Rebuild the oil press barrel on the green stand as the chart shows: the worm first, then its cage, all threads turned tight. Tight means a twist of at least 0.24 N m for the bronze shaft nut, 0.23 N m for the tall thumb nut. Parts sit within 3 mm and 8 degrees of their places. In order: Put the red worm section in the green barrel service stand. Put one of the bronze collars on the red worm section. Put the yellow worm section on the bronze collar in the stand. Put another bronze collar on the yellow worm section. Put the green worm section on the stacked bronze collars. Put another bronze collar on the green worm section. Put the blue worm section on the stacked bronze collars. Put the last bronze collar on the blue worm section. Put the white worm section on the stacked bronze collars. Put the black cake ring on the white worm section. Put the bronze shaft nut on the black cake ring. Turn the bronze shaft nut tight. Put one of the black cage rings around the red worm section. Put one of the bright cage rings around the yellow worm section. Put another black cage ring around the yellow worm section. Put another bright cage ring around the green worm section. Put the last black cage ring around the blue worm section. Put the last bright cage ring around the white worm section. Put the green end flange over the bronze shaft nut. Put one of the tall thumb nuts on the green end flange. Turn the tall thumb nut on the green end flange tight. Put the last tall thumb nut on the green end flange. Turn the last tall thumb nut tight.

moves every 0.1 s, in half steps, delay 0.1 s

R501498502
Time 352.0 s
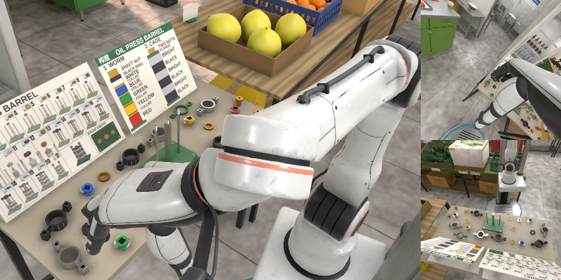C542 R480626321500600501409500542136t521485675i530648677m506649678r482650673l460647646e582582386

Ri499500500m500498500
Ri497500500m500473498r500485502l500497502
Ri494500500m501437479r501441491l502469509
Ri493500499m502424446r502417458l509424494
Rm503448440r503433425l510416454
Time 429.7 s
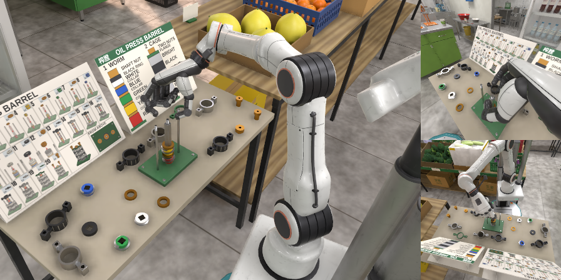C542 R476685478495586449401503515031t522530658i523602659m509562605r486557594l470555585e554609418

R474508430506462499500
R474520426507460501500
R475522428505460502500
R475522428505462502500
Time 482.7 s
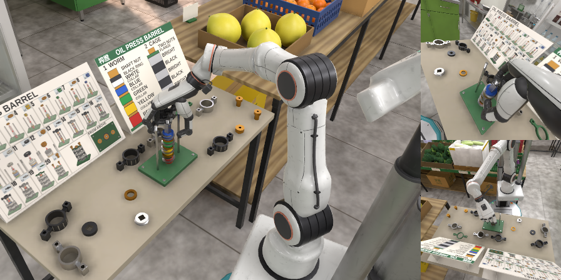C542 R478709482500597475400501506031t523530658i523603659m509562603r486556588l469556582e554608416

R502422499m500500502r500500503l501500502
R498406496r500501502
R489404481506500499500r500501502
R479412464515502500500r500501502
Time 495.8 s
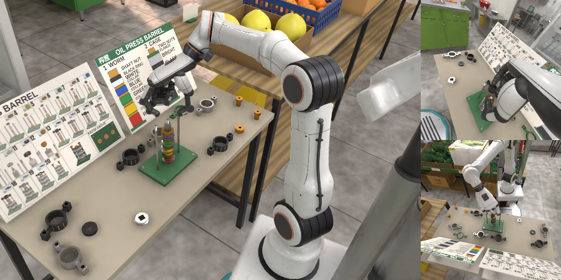C542 R480685474507596474401504490030t523530657i523602659m509562605r486557593l469556584e557606409

R529538420501462502500m500500501
R531540419501462502500
R530540422501464502500
R526542419501464502500
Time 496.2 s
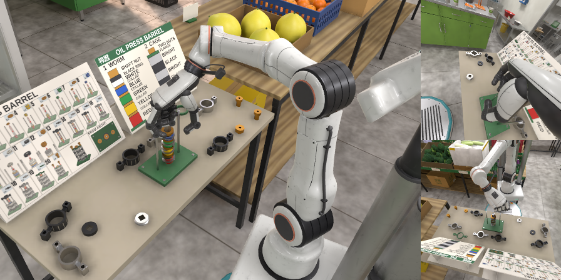C542 R486693457512597479407504464030t523530657i523602659m509562606r486557593l469556584e561605401

R518544419501462502500
R505548421501462502500
R490552425501464502500
R471556434500464504500
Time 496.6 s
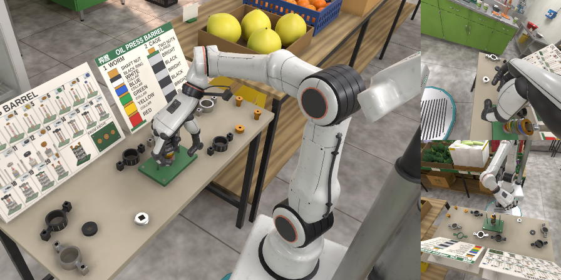C542 R488702441515598486420503440030t523530657i523602659m509562606r486557593l469556584e562605398

R457554445500464504500
R445554453500464504500
R439552458500464504500
R437554463499464507500
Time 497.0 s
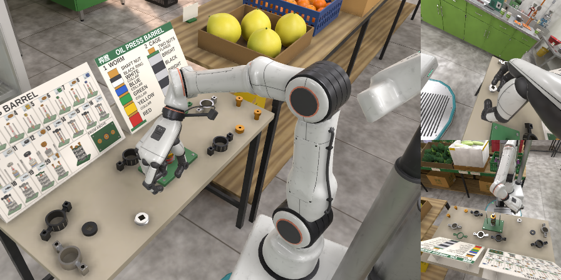C542 R478714430516598491439503421030t523530657i523602659m509562606r486557593l469556584e551606405

R436556468499464507500
R443558472499466507500
R453560475499470507500
R467554482499478507500
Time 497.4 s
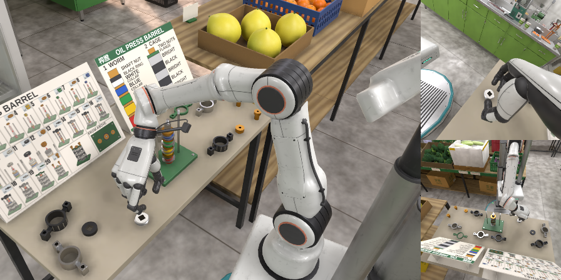C542 R464726424515599495462501407030t523530657i523602659m509562606r486557593l469556584e536612411

R484544490
R496532495
R501518497
R502506499
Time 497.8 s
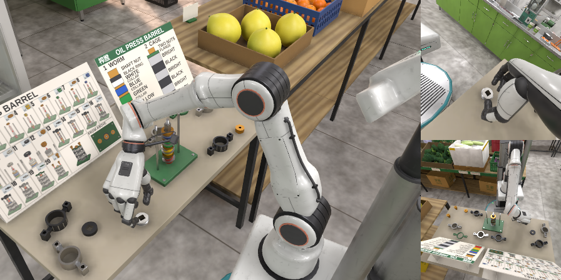C542 R461735422514599496469500405030t523530657i523602659m509562606r486557593l469556584e531615413

hold
hold
hold
hold
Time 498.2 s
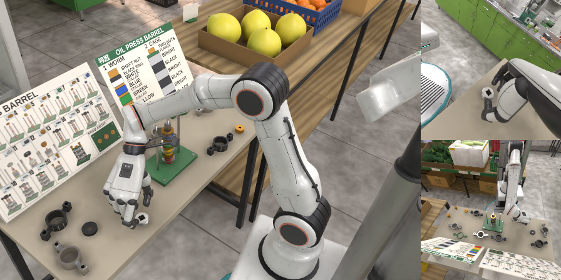C542 R461735422513599496468500405030t523530657i523602659m509562606r486557593l469556584e531614413

hold
R503498501
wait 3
R500512496500496500500
R498524492500494500500
R499528494500494500500
R501522497
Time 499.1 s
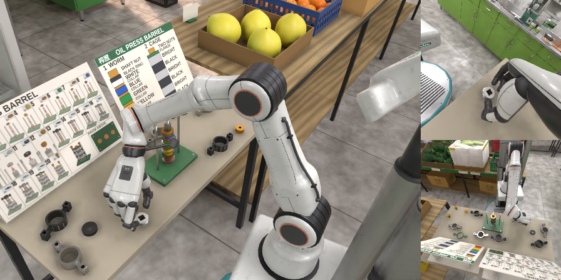C542 R460738421513599496471500404030t523530657i523602659m509562606r486557593l469556584e529616414

R502516499
R502512499
hold
R502504499
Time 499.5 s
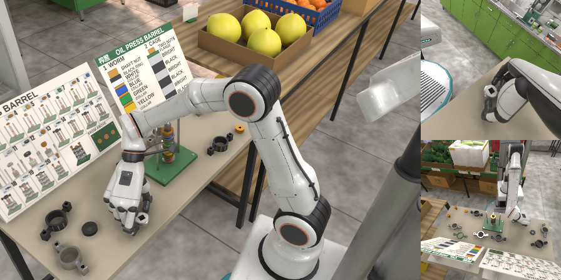C542 R460741421513599496472500404030t523530657i523602659m509562606r486557593l469556584e527617415

Rt500500501
hold
Rt501503498i501498497
Rt501505498i501496498
Ri501496498
Ri500495500
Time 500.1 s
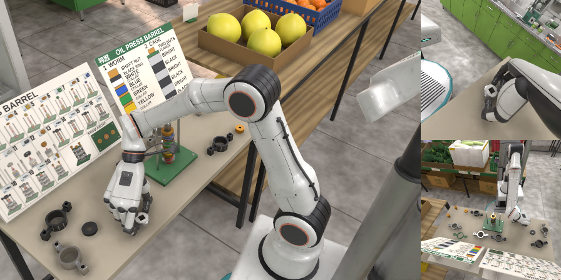C542 R460742421513599496472500404025t524534655i524599657m509562606r486557593l469556584e527617415

Ri500495500
Ri500499500
Rt500508498i501495498m500500498r500500498l501500499
Rt501514496i502489495m500499495r500500496l501501496
